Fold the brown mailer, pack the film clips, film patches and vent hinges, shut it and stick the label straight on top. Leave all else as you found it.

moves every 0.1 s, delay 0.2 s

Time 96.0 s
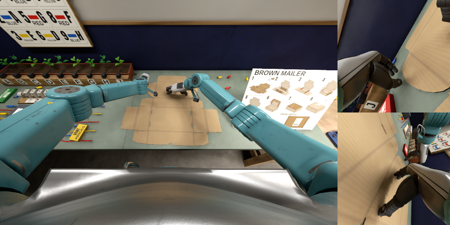C557 R514637377505591541401498515096t515487622i521608623m504606625e569582295 L460634394472589535487533406022t516472624i521435625m504435625e430568303 E500557

L502502502499500483500
L501502501499500482500t501500500e484500496
Rt505505501 L499502501499500481500
L499502502499500481500
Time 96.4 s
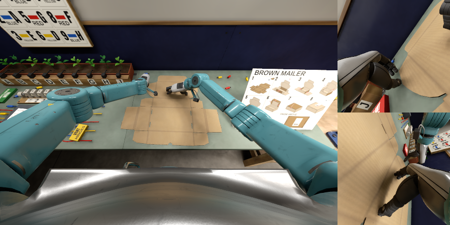C557 R514637377505591541401499515096t514487622i521608623m504606625e569582295 L462635394487593535493534406021t514471624i521435625m504435625e426568301 E500557

L498503502499500481500t503501501
L498503502500500482500
Ri502504498 L497503502500500482500t505502501
L497503502500500481500t506502501
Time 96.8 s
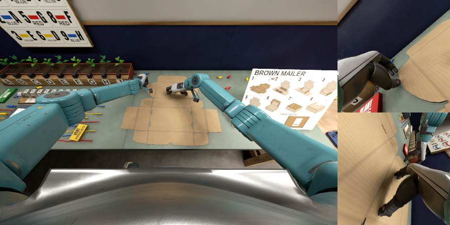C557 R515638377505591541401499515096t514487622i521608623m504606625e569582295 L462635394512593534502534406020t512470624i521435625m504435625e420570299 E500557

L498504502499499481500t507502501
L499504502499498481500
L499505502500497481500t508502500
L500505502501497481500
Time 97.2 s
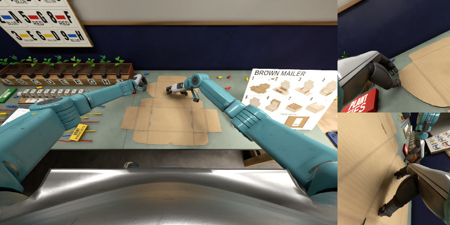C557 R515638377505591541401498515096t514487621i521608623m504606625e569582295 L461635394536587534512532406020t512470624i521435625m504435625e416574295 E500557

L500505501501497482500t509503501
L501504501501497482500t509504501
L502504502502497481500
L502504502502497481500
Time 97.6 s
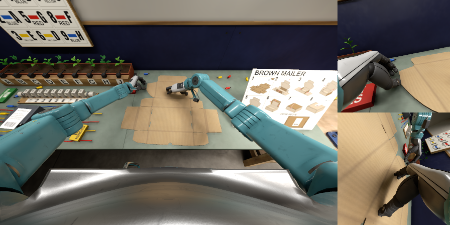C557 R515638377505591541401498515096t514487621i521608623m504606625e569582295 L459636393555575537524528407019t514469624i521435625m504435625e417580291 E500557

L503503501502496481500t509505501
Ri502505497 L503503501502496482500t508505502
Ri502505497 L507496501502497487500t508506502
Ri503505497 L511488501
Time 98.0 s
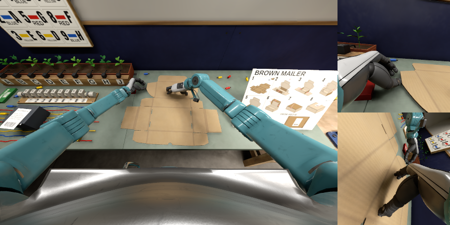C557 R515638377505591541401498516096t514487621i521608623m504606625e569582295 L458636393571557542536522409019t516469624i521435625m504435625e421584289 E500557

Ri503505497 L514483501t506508502
Ri503505497 L516483501t505509502
Ri503505497 L518485502t502510502
Ri503504497 L519488502t500510502
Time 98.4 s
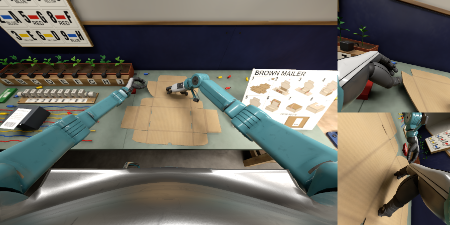C557 R515638377505591541401499516096t514487621i521608623m504606625e569582295 L460630393574550544539521410017t520468624i521435625m504435625e418585286 E500557

L520494501500501494500t498510501
L520501500500501487500t497509501
L514505500500500489500t495509501
Lt495506501
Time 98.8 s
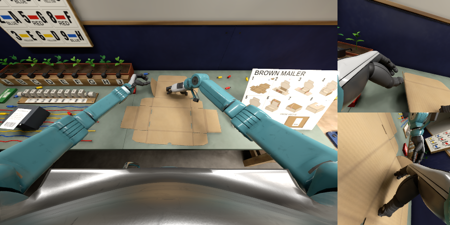C557 R514638377505591541401499516096t514487621i521608623m504606625e569582295 L467625393578545544540519410021t521471625i521435625m504435625e420587286 E500557

L502502502500500499500t497503500
Lt498501500
Lt499500500
L501501502t499499500
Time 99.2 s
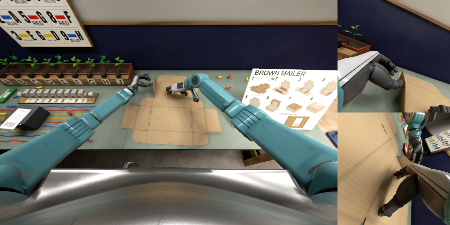C557 R514638377505591541401499516096t514487621i521608623m504606625e569582295 L470626393581539544541516410027t515477625i521435625m504435625e422587286 E500557

Ri503504498 Lt500498500
Lt501497499
Lt501497499
Lt502497499
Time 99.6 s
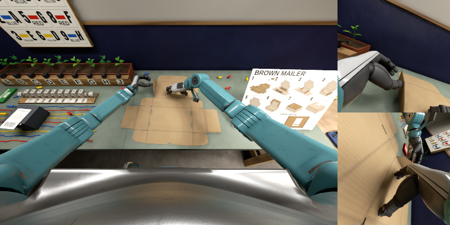C557 R514638377505591541401498516096t514487621i521608623m504606625e569582295 L470625393581539544541516410025t513475625i521435625m504435625e422587286 E500557

Ri504504498 Lt502498500
Ri504504498 Lt502498500
Ri504504498
Ri503504497
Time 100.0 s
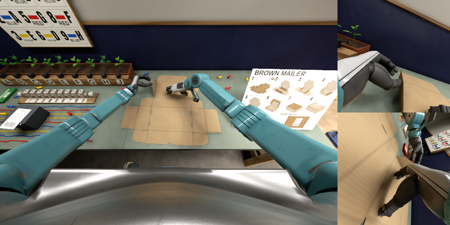C557 R514638377505591541401498516096t514487621i521608623m504606625e569582295 L470625393581539544541516410021t514471624i521435625m504435625e422587286 E500557

hold
Lt502500500
Lt503500501
hold
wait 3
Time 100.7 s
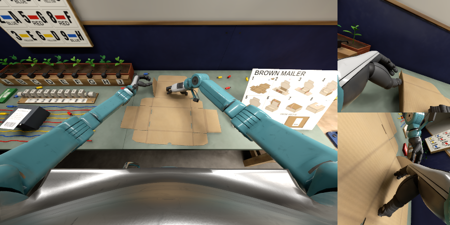C557 R514637377505591541401498516096t515487621i521608623m504606625e569582295 L470625393581539544541516410020t515470625i521435625m504435625e422587286 E500557

hold
Lt502501500
Ri503505497
Ri503505497
Ri503505497
Ri503504497
L499504503500500502500
L497509504500501506500
L494514505499501508500
L493516504499501508500
R501506497i502504497 L492516503499500506500t500502499
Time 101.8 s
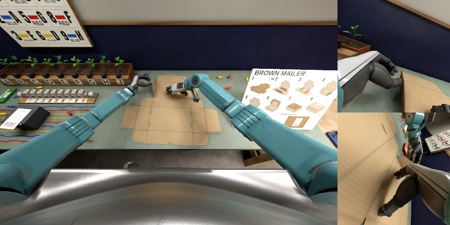C557 R514638377505591541401498516096t515487621i522608623m504606625e569582295 L469628394579544543539518410020t516471625i521435625m504435625e423586288 E500557

R501488495499500502500 L492517502499500504500
R500476486 L494515501t499501499
R500479470t499499501i500501500 L497507500500500501500t499499500
R500493454t497497501i499498501
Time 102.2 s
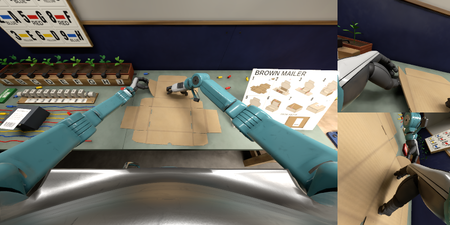C557 R515636375505591540401498516096t518491622i523608623m504606625e571582293 L466634394576550542537520409022t516472624i521435625m504435625e425585288 E500557

R499500449t497497500i498498501
R499501450 L499501500
R499501450
R499501450t499499500e517515469
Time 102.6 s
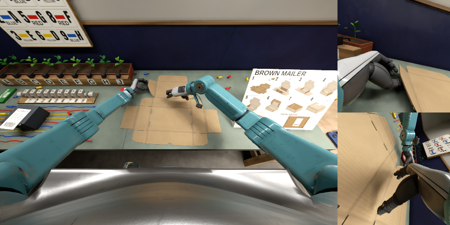C557 R515630357504591541401497516096t516488623i522607624m504606625e585590281 L465635394575550542537520409021t516471624i521435625m504435625e426585289 E500557

R499501450
R499500450
R500501450
R500504453
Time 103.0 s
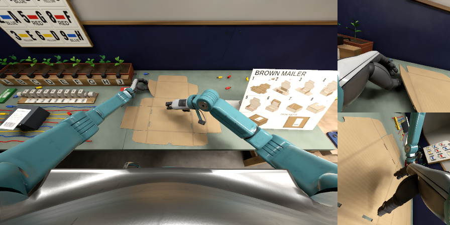C557 R514630336504591541401497516096t515487623i521606624m504606625e593596268 L465636394575550542537520409021t516471624i521435625m504435625e426585289 E500557

R499512460
R499518471
R500518485
R500515495
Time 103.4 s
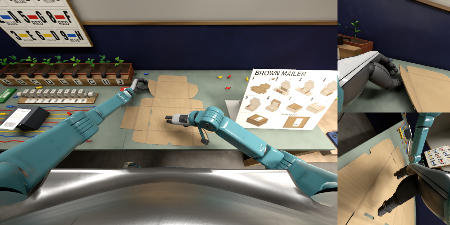C557 R514633317504591541401497516096t515487623i521606624m504606625e596599257 L465636394575550542537520409021t516471624i521435625m504435625e426585290 E500557

R500515500
R500514501
R502514501t502503501
R503513502t504504502i503500500
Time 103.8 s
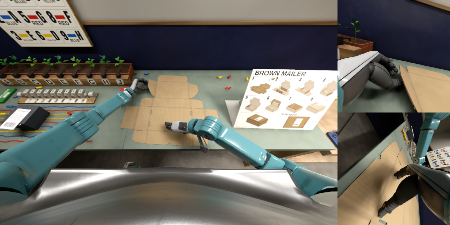C557 R514638315503591541401496516096t512485622i519606624m504606625e596600255 L465636394575550542537520409021t516471624i521435625m504435625e427585290 E500557

Rt506505502
Rt506506502
Rt507506503i504499501 L503501501
Rt507507503i505499501 L509501501
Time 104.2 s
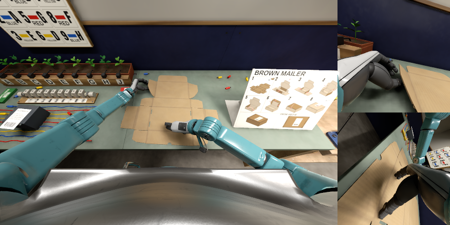C557 R514638315503591542401496516096t512485621i519606624m504606625e596600255 L465636394575550542537520409021t516471624i521435625m504435625e426585290 E500557

Rt508507503 L514501501
Rt508508503 L516501501
Rt509509503i505499501 L516499500500503501500
L511495499499509501500t500499500i500501500
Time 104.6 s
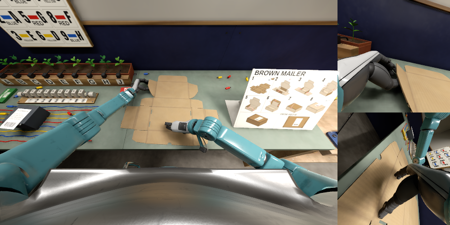C557 R514638315503591542401496516096t512485622i520606624m504606625e596600255 L468636394575550542537520409021t516471624i521435625m504435625e428586290 E500557

Rt509510503i505498501 L504489499497513501500t501496499i500503499m500501499
Rt509511504 L500483497496512501500t501498500m500501500
Rt510511504 L500478495496509501500t501498500m500501500
Rt510512504i504497501 L500475493495507501500t501498500m500501500
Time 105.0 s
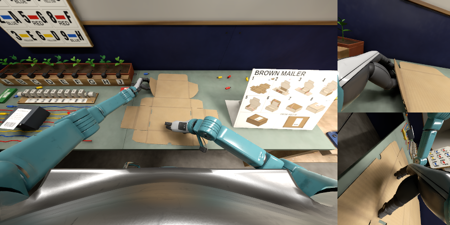C557 R514638315504591542401497517096t513485622i521607624m504606625e596600255 L472632392579552531525519405017t514468623i521437625m504436624e424579294 E500557

L501473492495507500500i500501500
Rt510512504 L500475489495507500500
Rt510513504 L500477486495507501500t502507502i500497501m500499501
Ri504496501 L501478484495507501500t503509502
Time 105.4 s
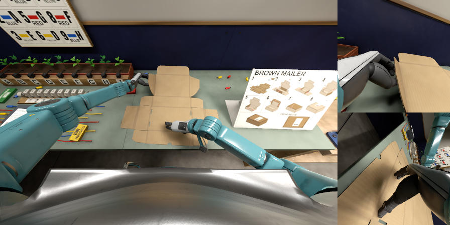C557 R514637315503591542401496516096t514485622i521607624m504606625e596599255 L473622388581555519515513402012t513465623i521438624m504437624e411569296 E500557

Rt510514504 L502478483495508500500t504510502
Ri504495502 L501479483495507501500t503505501
Rt510515504 L499488489496505501500t500501500
Rt511515504i504493502 L499507502497502501500t499498500
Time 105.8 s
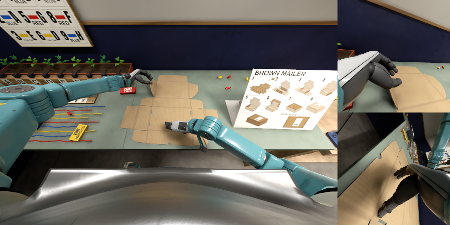C557 R514637315504591542401497516096t514486622i521608623m504606625e596600256 L473612380582556507505506400022t516473625i521436625m504435625e402555297 E500557

Ri504492502 L500523514498499500500e518518505
Rt511516504i504491502 L501530519500497500500
Ri504490503 L501530518500496500500
Rt511517504i503488504 L503528514499497500500
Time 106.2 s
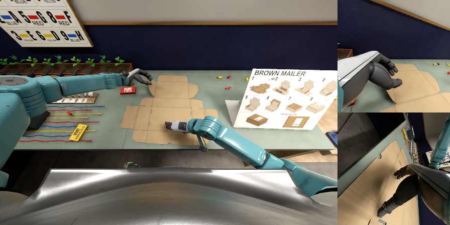C557 R514637315504591542401497516096t515486622i521608623m504606625e596600256 L473616381582557504503503400021t515472625i521435625m504435625e408560298 E500557

Ri503486504 L506524507497498501500
Rt511518504i503484504 L510516495494499500500
Rt511519505i502483504 L510505484492502499500
L505493478490504498500
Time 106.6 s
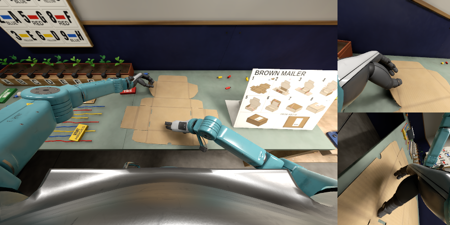C557 R514637315504591542401497516096t515485622i522607623m504606625e596600256 L475626385582558505506500400021t515471625i521435625m504435625e417565300 E500557

Rt511521505 L500487475490505498500
L498489472491506497500
Rt511521505 L498494470492506496500
Rt511522505 L497499470495503495500
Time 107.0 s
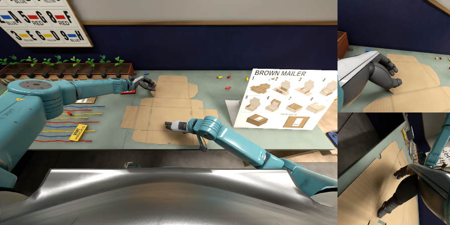C557 R514637315503591542401496516096t515485622i521606624m504606625e596599256 L477624376583555495502488401021t515471625i521435625m504435625e411559300 E500557

R502515499500500500500 L497503470498501496500
R502515498504500500500t512523505 L498507470
R502515498508500499500i502484504 L499508471500500499500
R501516498510500499500t512524505 L499510471
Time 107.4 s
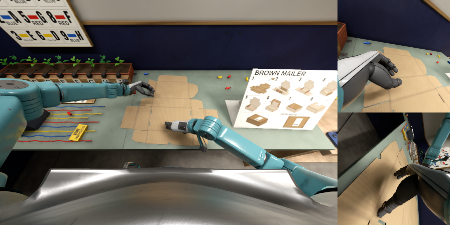C557 R514637315504590544401496516096t515485622i521606624m504606625e596600254 L476623361586550487496481402021t515471625i521435625m504435625e399557293 E500557

R501516498511500500500 L498510474501500500500
R501517498511500500500 L499510481502501502500
R501516499509500500500t513525505 L500509486504501504500
Rt514524505 L500509489506501506500
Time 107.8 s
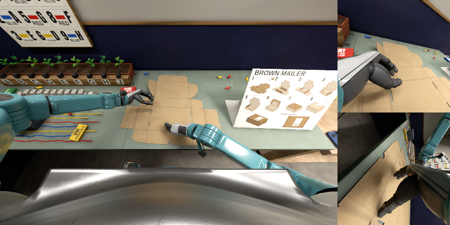C557 R514637315505581558401495515096t513486622i521604625m504606625e596602247 L475627349586550488497482402021t515471625i521435625m504435625e392561286 E500557

Rt516524505 L500511490509501508500
R502515502 L501511491511501509500
Rt517524505 L501509493511501508500
Ri504487503
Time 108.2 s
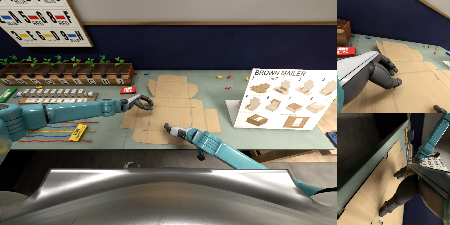C557 R513637315505577564401494515096t512488623i520603625m504606625e595602244 L475631344580559493496493400021t515471625i521435625m504435625e390566281 E500557

Rt518523505 L500501502499500500500
L499496507492500494500
R502515502496500501500t519522504 L499491513488499490500
R502514502492500501500t519522504 L499488521487499489500
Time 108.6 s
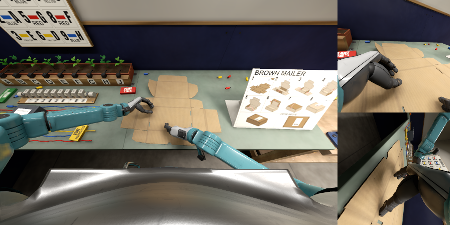C557 R514637315505577564401494515096t513489623i521603625m504606625e596602244 L475632343578563495496498400021t515471625i521435625m504435625e390567281 E500557

R502514503488500501500 L500487528489499491500
R502514503486500501500t520521503 L501488536493499495500
R502514503485500501500 L502495540
R502514502485500501500 L502507541
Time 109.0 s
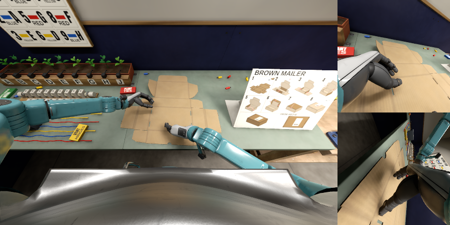C557 R514637315505582557401495515096t514489623i521603625m504606625e596601250 L475626352586550487496482402021t515471625i521435625m504435625e395559290 E500557

R501514501487500501500t519520503 L502514534
L501510518
R501515499t517519503
Rt517519503 L499501501
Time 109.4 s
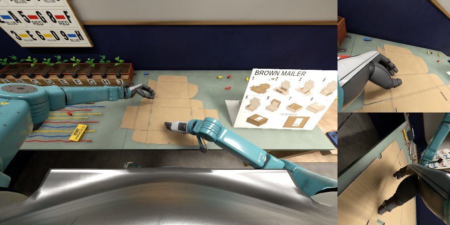C557 R514637315504590544401497515096t516490624i522603625m504606625e596599255 L476628365586549486496481402021t515471625i521435625m504435625e406560296 E500557

Rt516518503i502487503
hold
Rt516518503i501488502 L497496501503501501500t500504500i500496500m500496500
Rt516517503 L491486503508505504500t500509500i500490500m500490500
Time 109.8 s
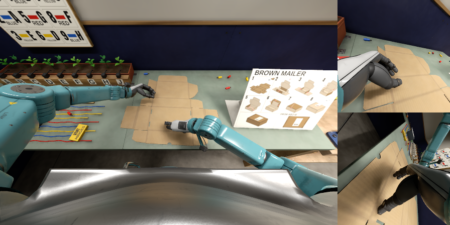C557 R513637316503590543401497515096t517489624i522602625m504606625e596599256 L476629367586549487496481402021t515471625i521435625m504435625e407561297 E500557

Rt515517503 L488481506514508507500t500514500i500485500m500485500
Rt515517503 L492486506519511510500t500517500i500483500m500483500
Rt515517503 L496494506522512511500t500515500i500486500m500486500
Rt515516503i501488503 L498498506523513512500
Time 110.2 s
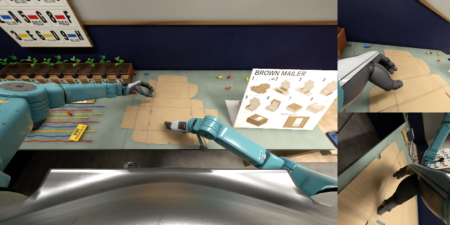C557 R513637316503590543401496515096t516489623i522602625m504606625e596599256 L473624368581557488489495401044t515482625i521423625m504423626e403558296 E500557

L498499506524513512500
Rt514515503 L499500506524513512500
L499501506523512512500
L500501505523512512500
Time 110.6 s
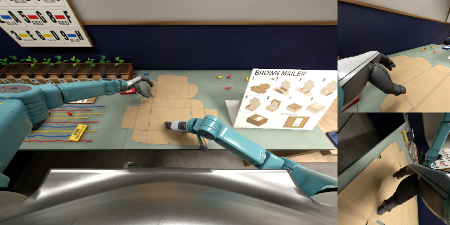C557 R513637316503590543401497514096t516489623i521601626m504606625e596599256 L471623370568574497469525408067t515494625i521412625m504412626e403561295 E500557

Rt514514503i501489502 L500500505523513512500
L499501505523513512500
Rt513514503 L500501506523512511500
L500502505523512511500
